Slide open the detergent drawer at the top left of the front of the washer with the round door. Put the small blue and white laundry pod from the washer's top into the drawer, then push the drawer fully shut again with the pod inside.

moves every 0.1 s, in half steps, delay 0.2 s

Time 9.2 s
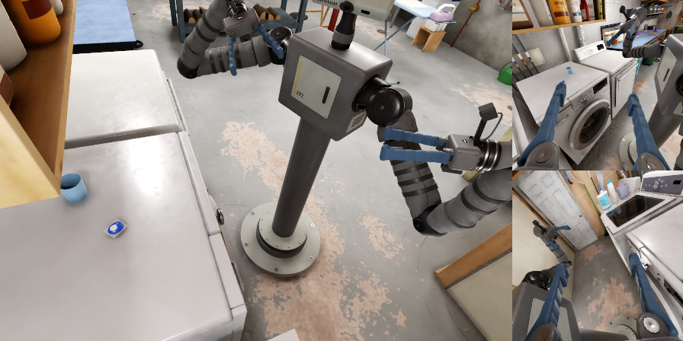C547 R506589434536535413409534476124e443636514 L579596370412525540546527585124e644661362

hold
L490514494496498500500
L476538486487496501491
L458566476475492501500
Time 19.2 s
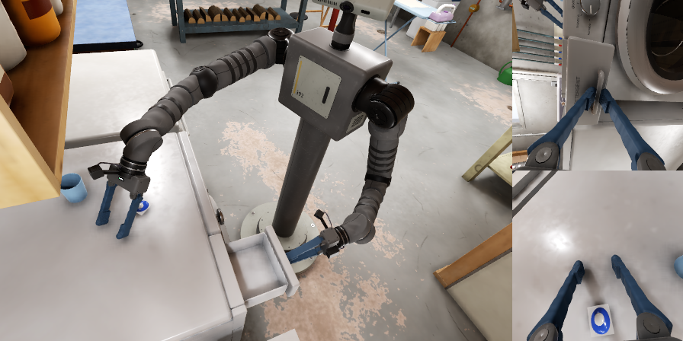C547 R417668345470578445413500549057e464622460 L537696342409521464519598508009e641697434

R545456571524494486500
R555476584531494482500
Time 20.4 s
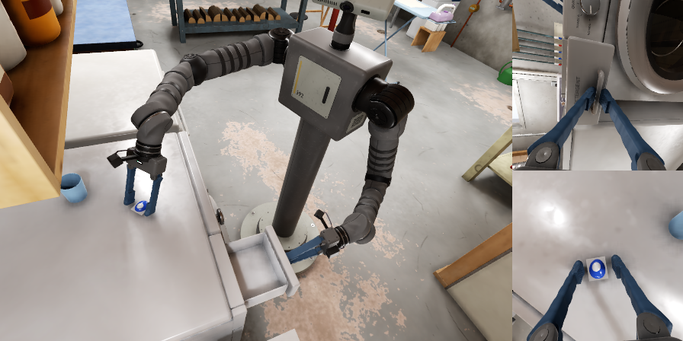C547 R429669364480590460411500545057e454618472 L537696342409521464519598508009e641697434

hold
hold
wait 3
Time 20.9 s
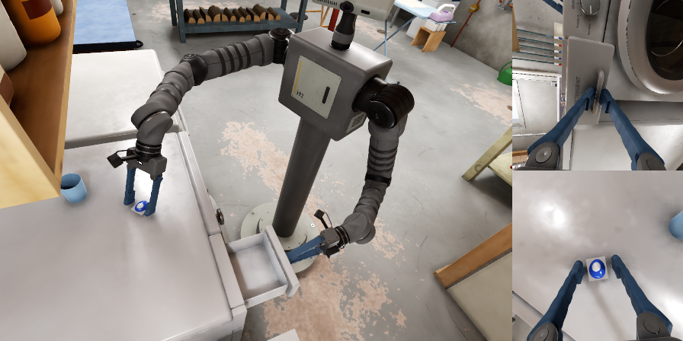C547 R429669364480590460411500545056e454618472 L537696342409521464519598508009e641697434

hold
hold
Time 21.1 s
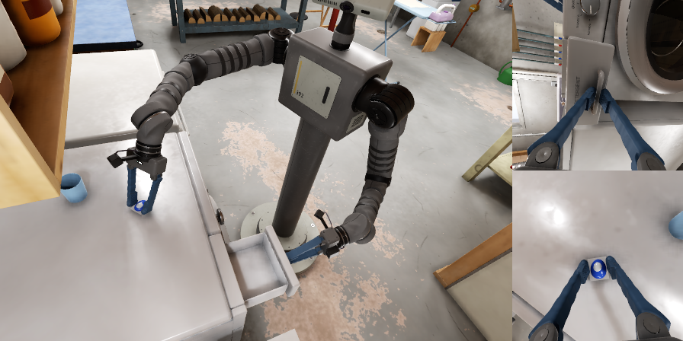C547 R429669364480590460411500545035e454618472 L537696342409521464519598508009e641697434

hold
R512474509500500500497
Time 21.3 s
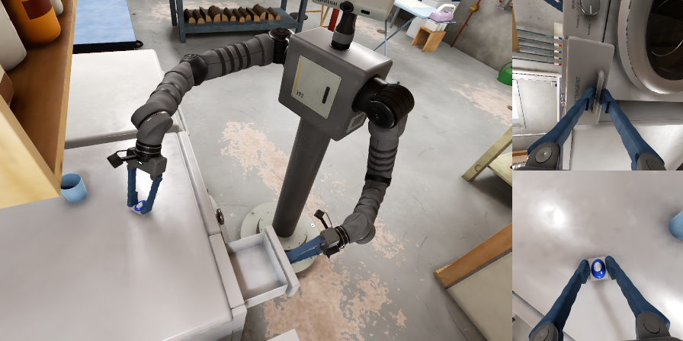C547 R429669364480590460411500545032e454618472 L537696342409521464519598508009e641697434

R526450513
R556442498500494500500e497476502
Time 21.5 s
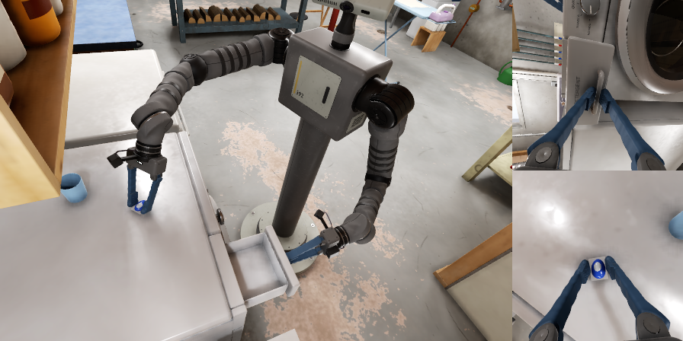C547 R429669364480590460411500545031e454618472 L537696342409521464519598508009e641697434

R588456473500488500500
R612474450500484500500
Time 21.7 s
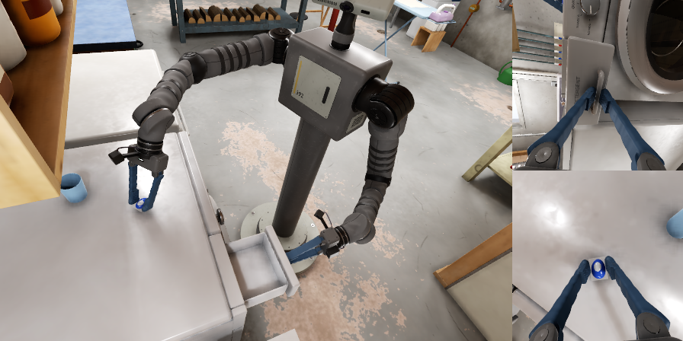C547 R430667364480590460411500545031e453616473 L537696342409521464519598508009e641697434

R618488437500484500500
R620498431500482500500
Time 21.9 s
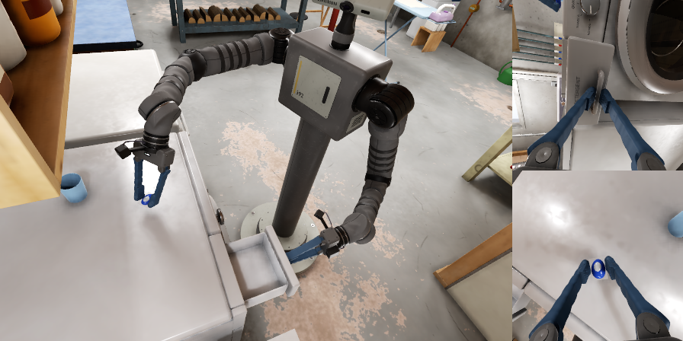C547 R435662364481589460410500543031e453614472 L537696342409521464519598508009e641697434

R620500429500482500500
R620500429498482501500
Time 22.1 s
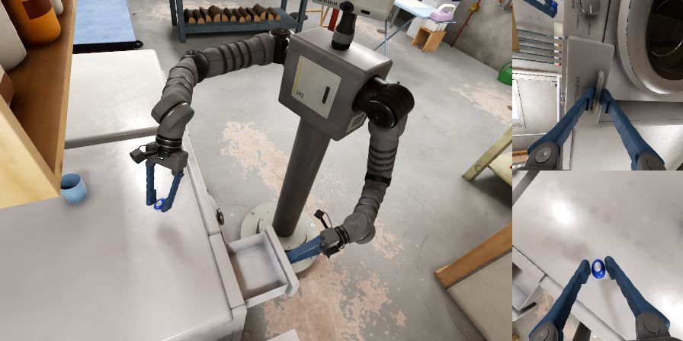C547 R448659358483589458407500538030e456613468 L537696342409521464519598508009e641697434

R620500431498482501500
R621500433497482499500
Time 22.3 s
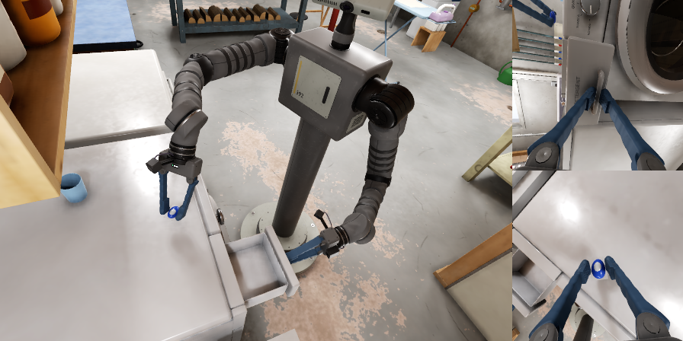C547 R458660352486589458405500533030e461613462 L537696342409521464519598508009e641697434

R623500437497482499500
R628502445497482499500e568506445
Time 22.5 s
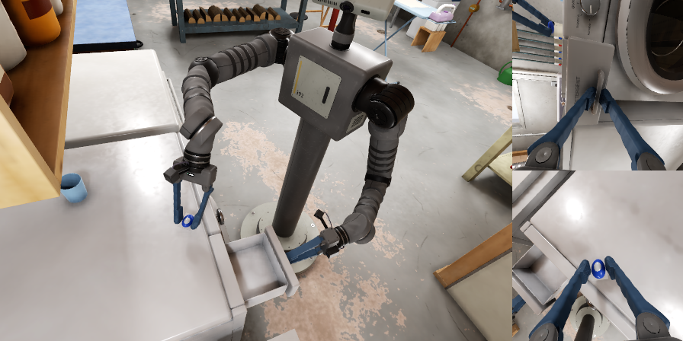C547 R469660346487589457404500528030e466613456 L537696342409521464519598508009e641697434

R631506455498482501500e564510452
R633512467498482501500
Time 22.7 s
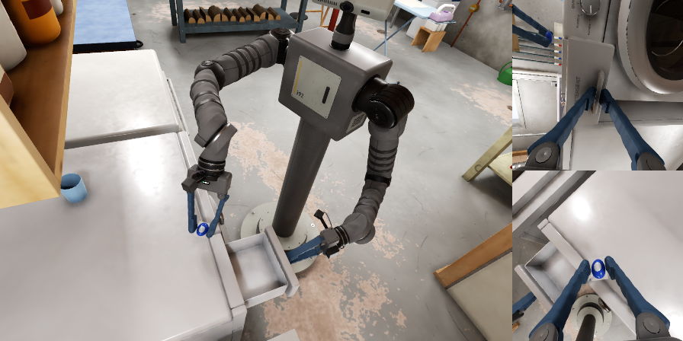C547 R477660342490589456403500524030e472612451 L537696342409521464519598508009e641697434

R627524476498484501500
R605556481
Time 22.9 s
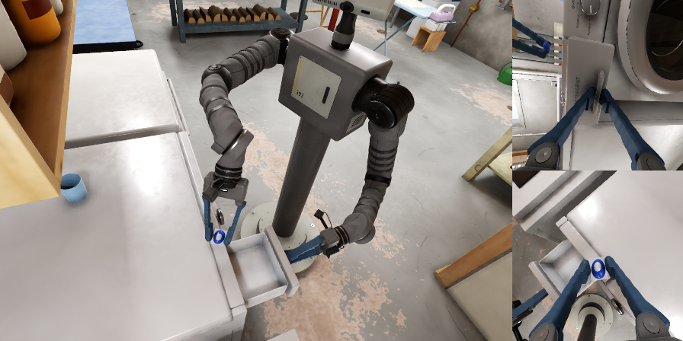C547 R491660336493589455401500517030e478613446 L537696342409521464519598508009e641697434

R573590483
R538618483499498498500
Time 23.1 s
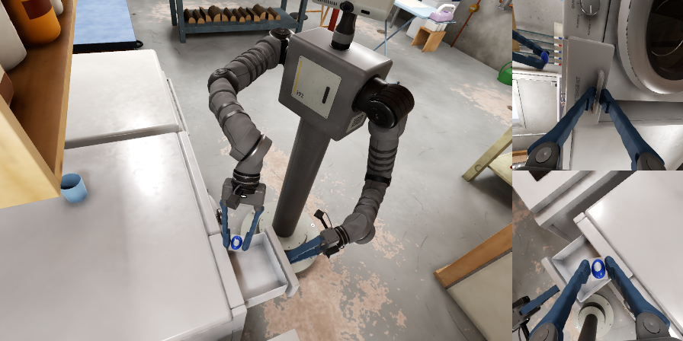C547 R499661334494589454401500513030e483614443 L537696342409521464519598508009e641697434

R517628486
R504620486e526558497
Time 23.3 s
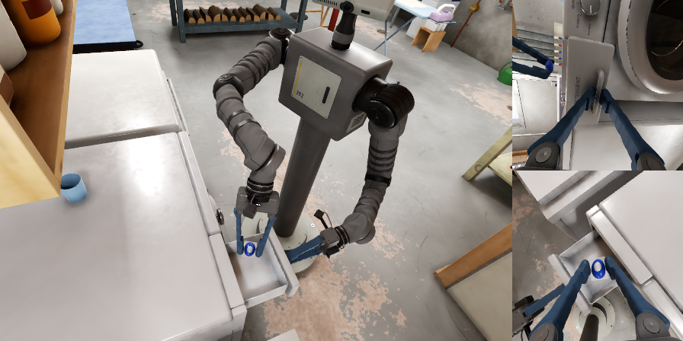C547 R508666332495589454401500510030e487618441 L537696342409521464519598508009e641697434

R500604488
R499578491498500501500
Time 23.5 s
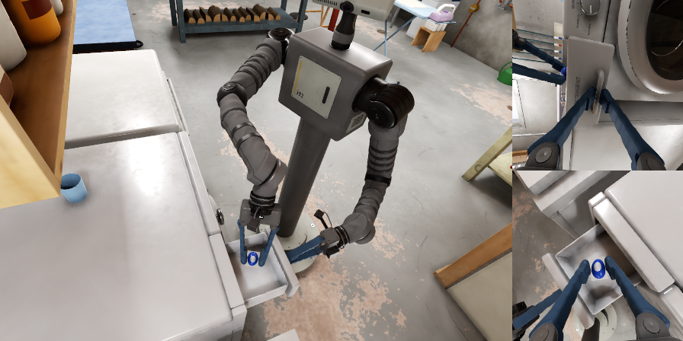C547 R512679331496589454400500510030e490624440 L537696342409521464519598508009e641697434

R500558496
R501532497
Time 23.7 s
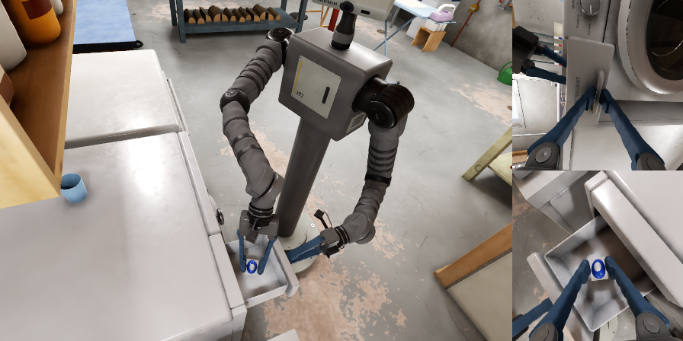C547 R512689329496589454400500510030e492628440 L537696342409521464519598508009e641697434

hold
R499502498
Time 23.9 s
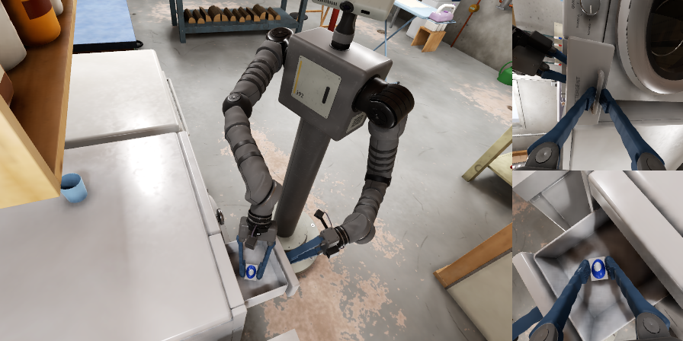C547 R512695329496588454400500509030e494631440 L537696342409521464519598508009e641697434

hold
hold
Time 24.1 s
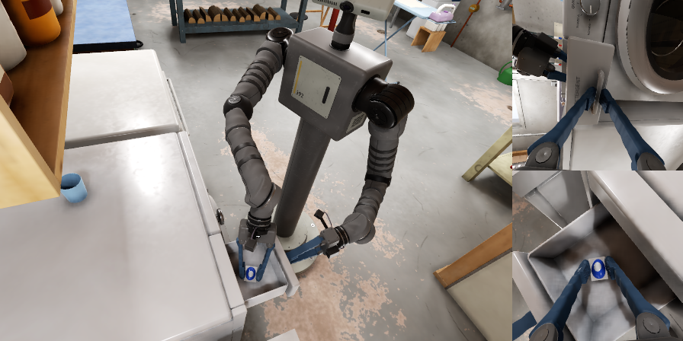C547 R512697329496588454400500509030e495632440 L537696342409521464519598508009e641697434

hold
R500500500500500500517
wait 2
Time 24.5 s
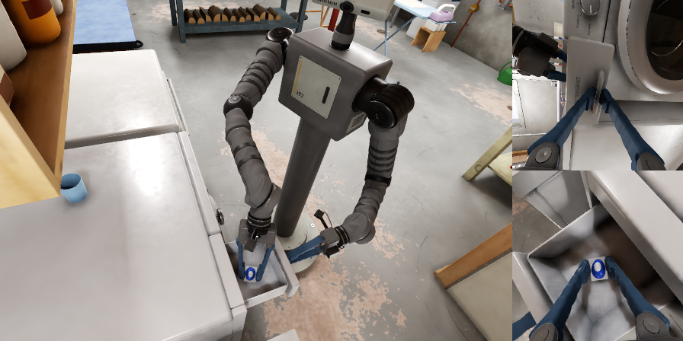C547 R512697329496588453400500509030e495632440 L537696342409521464519598508009e641697434

hold
hold
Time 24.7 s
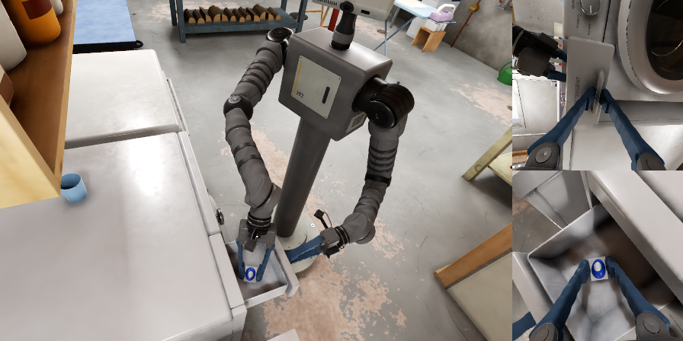C547 R512697329496588453400500509039e495632440 L537696342409521464519598508009e641697434

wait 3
R501472506
R501442513
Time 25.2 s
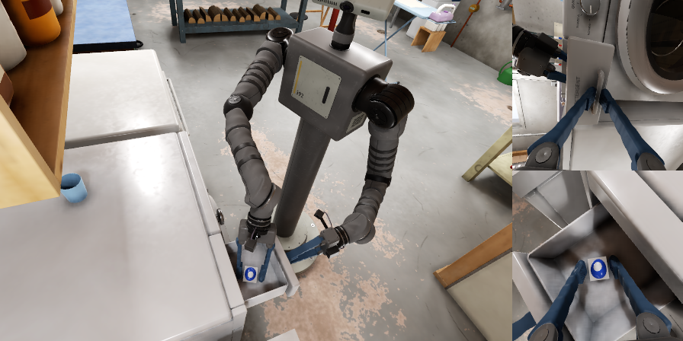C547 R512697329496588453400500509047e495632440 L537696342409521464519598508009e641697434

R501408518
R501392525
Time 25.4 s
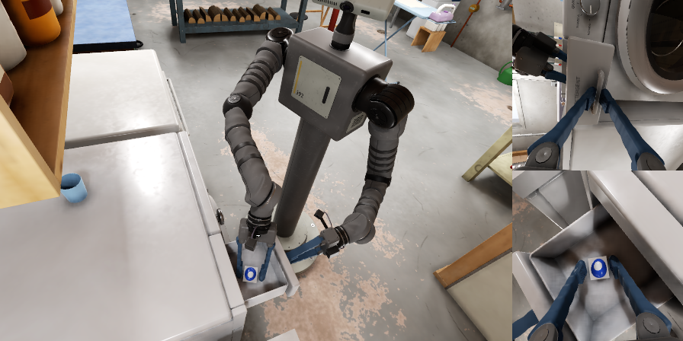C547 R512696329496588453400500509047e494632440 L537696342409521464519598508009e641697434

R493384536
R481386548502500499537
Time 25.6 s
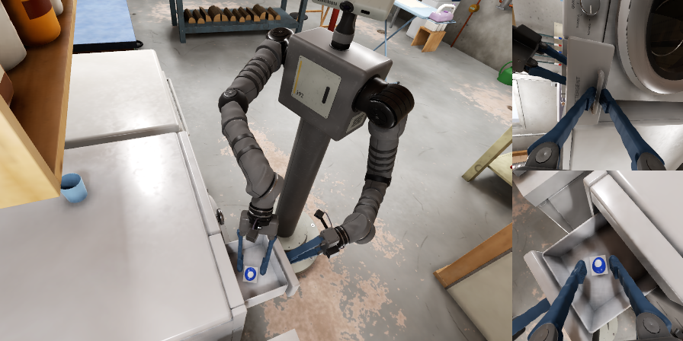C547 R512689330496588453400500510047e490628441 L537696342409521464519598508009e641697434

R461402564
R445420577
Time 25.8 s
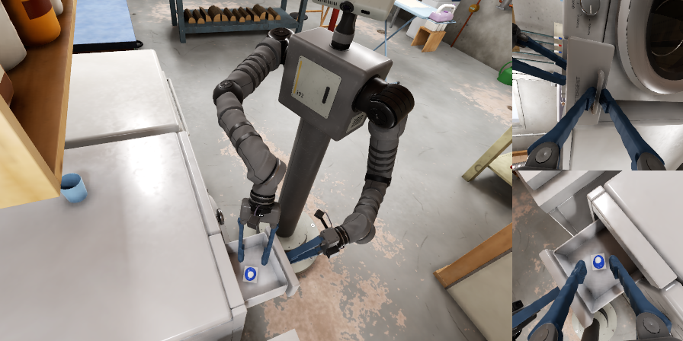C547 R512678333495588453400500510047e486622442 L537696342409521464519598508009e641697434

R433438589
R428446592e411476579
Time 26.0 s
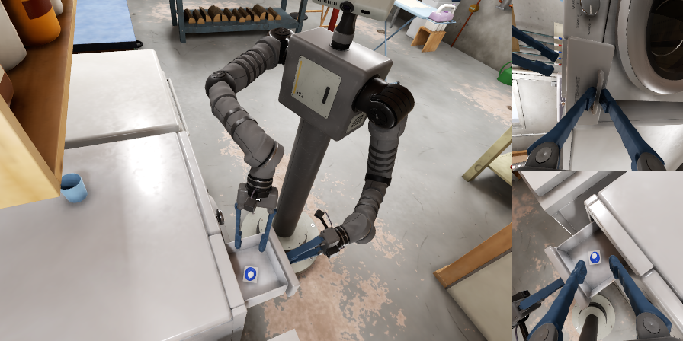C547 R508667340495588453400500510048e480617445 L538696342409521464519598508009e641697434

R426450593
R431456588
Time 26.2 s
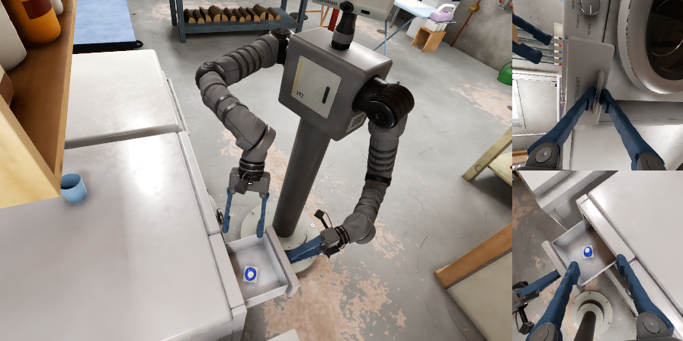C547 R502662347495588453400500510084e471613452 L538696342409521464520598508009e641697434

R442464575
R456472555
